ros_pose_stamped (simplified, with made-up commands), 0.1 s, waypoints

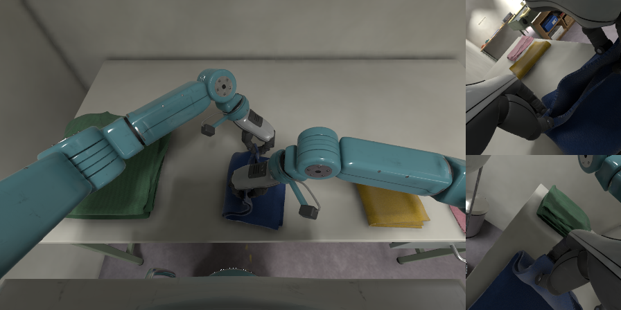R 330 -35 880, 0 0 -100, 19 98 0, 2, tips 10 41 123, 17 58 125, 4 58 125. L 466 -64 875, 0 0 -100, 20 98 0, 0, tips 16 -42 122, 16 -58 125, 4 -55 124. Base. Head 0 57. Camera 129 0 1375, 54 0 -84, 0 -100 0
right_pose: {position: {x: 0.3299, y: -0.0350, z: 0.8801}, orientation: {x: -0.097, y: -0.995, z: 0.000, w: 0.001}}
right_gripper: {position: 0.0015}
right_thumb: {thumb_x: 0.0104, thumb_y: 0.0414, thumb_z: 0.1226}
right_index: {index_x: 0.0169, index_y: 0.0580, index_z: 0.1253}
right_middle: {middle_x: 0.0035, middle_y: 0.0578, middle_z: 0.1250}
left_pose: {position: {x: 0.4657, y: -0.0635, z: 0.8753}, orientation: {x: -0.099, y: -0.995, z: -0.001, w: 0.001}}
left_gripper: {position: 0.0000}
left_thumb: {thumb_x: 0.0158, thumb_y: -0.0425, thumb_z: 0.1221}
left_index: {index_x: 0.0162, index_y: -0.0579, index_z: 0.1249}
left_middle: {middle_x: 0.0042, middle_y: -0.0552, middle_z: 0.1240}
base: {forward: 0.0000, left: 0.0000, turn_left: 0.000}
head: {pan: 0.000, tilt: 0.998}

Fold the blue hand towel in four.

right_pose: {position: {x: 0.3258, y: -0.0578, z: 0.8573}, orientation: {x: -0.097, y: -0.995, z: 0.001, w: 0.001}}
right_gripper: {position: 0.0000}
right_thumb: {thumb_x: 0.0189, thumb_y: 0.0687, thumb_z: 0.1098}
right_index: {index_x: 0.0196, index_y: 0.0371, index_z: 0.1158}
right_middle: {middle_x: 0.0044, middle_y: 0.0481, middle_z: 0.1206}
left_pose: {position: {x: 0.4612, y: -0.0857, z: 0.8544}, orientation: {x: -0.099, y: -0.995, z: -0.001, w: 0.000}}
left_gripper: {position: 0.0007}
left_thumb: {thumb_x: 0.0189, thumb_y: -0.0666, thumb_z: 0.1100}
left_index: {index_x: 0.0200, index_y: -0.0369, index_z: 0.1158}
left_middle: {middle_x: 0.0047, middle_y: -0.0468, middle_z: 0.1200}
base: {forward: -0.0007, left: -0.0002, turn_left: 0.000}
head: {pan: 0.000, tilt: 0.990}
